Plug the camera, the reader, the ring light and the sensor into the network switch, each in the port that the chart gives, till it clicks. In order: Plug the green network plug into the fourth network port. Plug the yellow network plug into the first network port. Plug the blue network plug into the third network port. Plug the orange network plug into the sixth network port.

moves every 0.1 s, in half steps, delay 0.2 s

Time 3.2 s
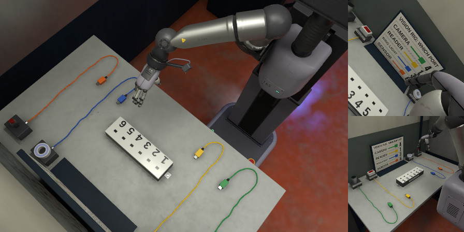C567 R495737371500600500434500425081t513489603i520589604m505590605r492534557e579670391

R502500498
R504504492498498498500
R508514476496494496500
R513526457494488494500e485510487
R518540433491482489500e477516477
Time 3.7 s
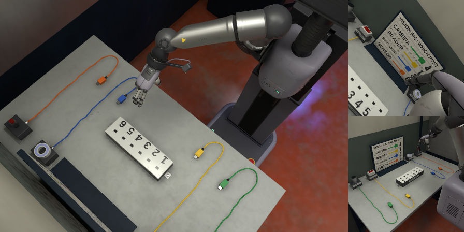C567 R495738370501600499435500424081t513489603i520589604m505590605r492534556e578670391

R528554412485478485500e468522470
R539570390479474479500e460528465
R552582375474470474500e452536463
R567592362468468470500e447546459
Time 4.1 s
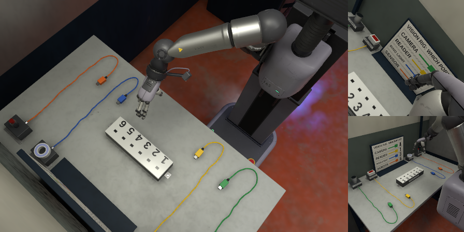C567 R499745358508599494443499418081t513489603i520589604m505590605r492534556e573674387

R581596353460470467500e443556456
R596598350452472463500e439566452
R606596348445478458500e437578452
R612590353437486454500e435590454
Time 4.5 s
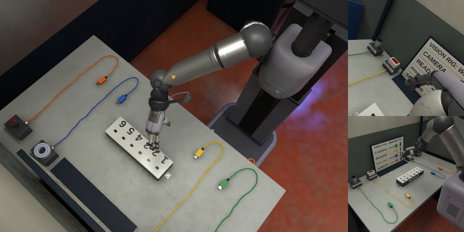C567 R513763331531592476460489409081t513489603i520589604m506590605r492534556e564682379

R611582361431500452500e439600456
R602572374427514451500
R583566389429532451500
R558564409433550452500
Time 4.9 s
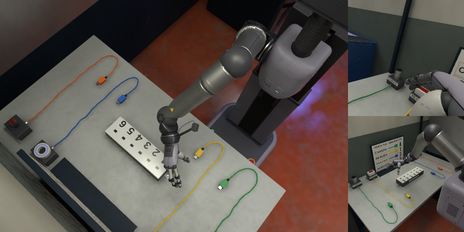C567 R530775308553569451460470414081t513489603i520589604m506590605r492534556e553699371

R528570436441570452500
R500580464453588455500e467638490
R481582489466600460500e476632496
R476568502482604467500e490608499
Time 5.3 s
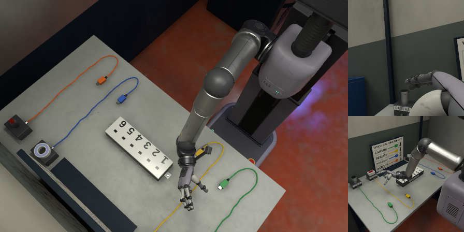C567 R538787291541524412423458452081t513489603i520589604m506590605r492534556e546721367

R483548511496602472500e510574493
R497530514508596470500
R515520521516586467500
R530516528524578461500e529506482
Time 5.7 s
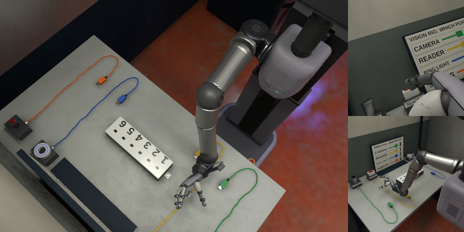C567 R533796291494514401404471502081t513489603i520589604m506590605r492534556e546736366

R546518535529570460500e531498482
R559522542535562456500e529492484
R573524547539554454500e527494486
R583522549541546455500e525494488
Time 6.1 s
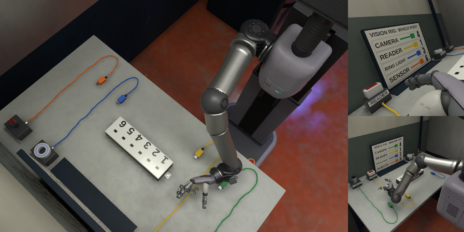C567 R537800296456533416410489543081t513489603i520589604m506590605r492534556e551737363

R591518550541538455500e523494489
R593514548541530457500e521500489
R591506546541524458500e519494491
R586502542536518462500
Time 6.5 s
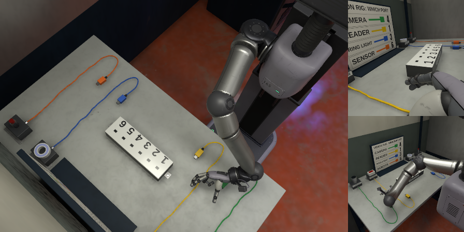C567 R553805306450566444425499566081t513489603i520589604m506590605r492534556e555736361

R576496537532514466500
R566496532528510472500
R554494526521506477500
R541494519517504483500e508494497
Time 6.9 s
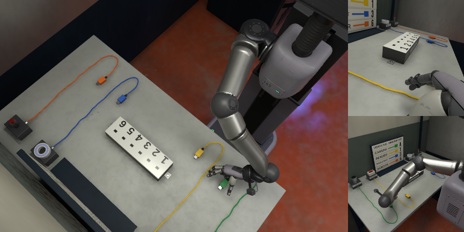C567 R565806313461584462431500572081t513489603i520589604m506590605r492534556e557736360

R525496512511502489500
hold
R504498502
hold
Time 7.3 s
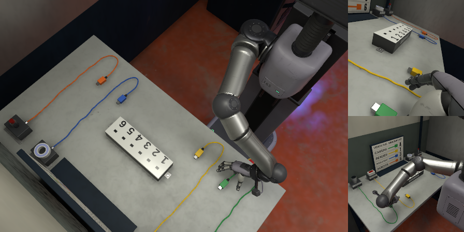C567 R572806316469591472433500574081t513489603i520589604m506590605r492534556e558735360

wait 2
R498508500t500504501i500494501m500496500
R496518498t500512501i500485501m500488500
R492534496m500488500
R491546491t500512500i500489500m500488500
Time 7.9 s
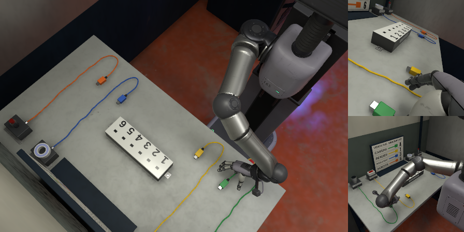C567 R572806316469591472433500574081t513492604i520584605m505587605r492534556e558736360

R491546491t500511500i500496500m500488500
R492536494t500506500i500495500m500495500
R494522498t500505500i500496500m500495500
R498512498t500510499i500495499m500496499r500500499
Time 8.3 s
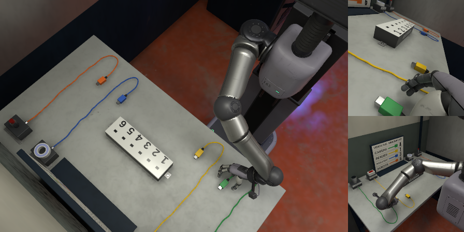C567 R570814315469591472433500574050t513508605i520571605m505570605r492534556e560740360

R500506500t500502500i500498500m500498500r499500500
Rt501511499i500494500m500494499r500500499
Rt500497500i500501500m500501500r500500501
Rm500501500
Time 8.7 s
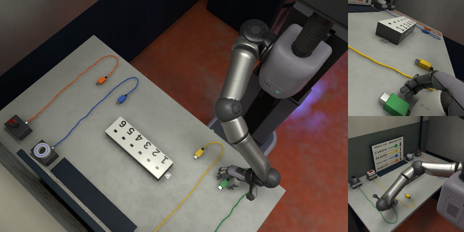C567 R570816314469591472433500574041t513514604i520567605m505567605r491534555e561741359

hold
hold
hold
hold
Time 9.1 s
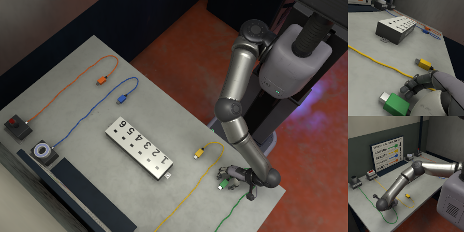C567 R570816315469591472433500574044t513511604i520568605m505567605r492534556e561741359

hold
R500498502
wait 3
R502498500t500505500i500495500m500496500
hold
Rt500505500i500495500m500495500
Rt500504500i500496500m500496500
Rt500504500i500496500m500496500
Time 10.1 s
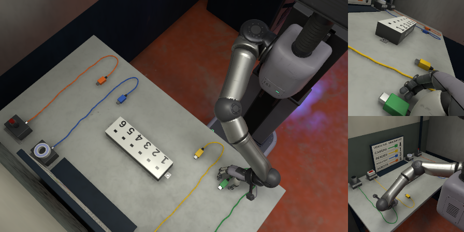C567 R570816315469591472433500574036t513515604i520564605m505564605r492534556e560741360

Ri500496500m500496500
Rt500503500i500496500m500496500
Rt500503500i500496500m500496500
Rt500504500i500496500m500496500
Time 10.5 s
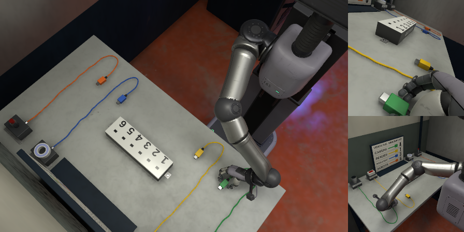C567 R570816315469591472433500574027t513519604i520559605m505558605r492534556e560741360

Rt500504500i500496500m500496500
Rt500504500i500496500m500496500
Rt500501500i500501500m499500500
Rt500508498i500498499m500497499r500500498
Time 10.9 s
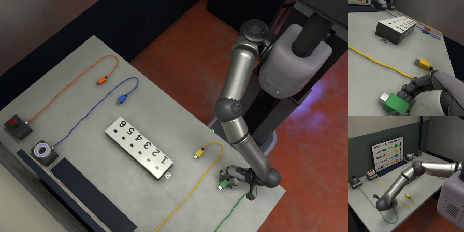C567 R570816315469591472433500574020t513522605i520554605m505554605r492534556e560741360

Rt501515496i499494498m500494497
Rt501518494i499491497m500492496r500500497
Rt501516495
R500492502t501517495i499491498m499491497r500500498
